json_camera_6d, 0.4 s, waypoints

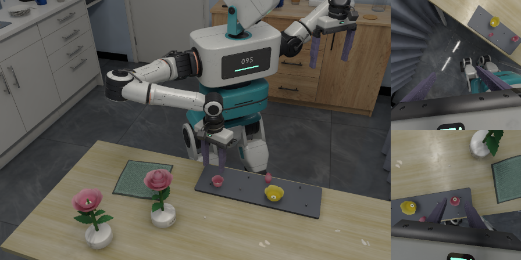R 66 127 1278, 3 81 59, -79 -34 50, 56. L 490 -254 1315, 4 80 59, -94 24 -26, 128. Base. Camera 994, -4 -80 -59
{"right": {"position": [0.066, 0.127, 1.278], "rotation": [-0.606, 0.488, -0.628, -0.794, -0.338, 0.505], "gripper": 0.056}, "left": {"position": [0.490, -0.254, 1.315], "rotation": [0.350, 0.545, -0.762, -0.936, 0.239, -0.260], "gripper": 0.128}, "base": [0.000, 0.000, 0.000]}

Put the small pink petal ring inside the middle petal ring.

{"right": {"position": [0.084, 0.162, 1.325], "rotation": [-0.605, 0.492, -0.626, -0.795, -0.332, 0.508], "gripper": 0.056}, "left": {"position": [0.490, -0.254, 1.315], "rotation": [0.350, 0.545, -0.762, -0.936, 0.238, -0.260], "gripper": 0.128}, "base": [0.000, 0.000, 0.000]}
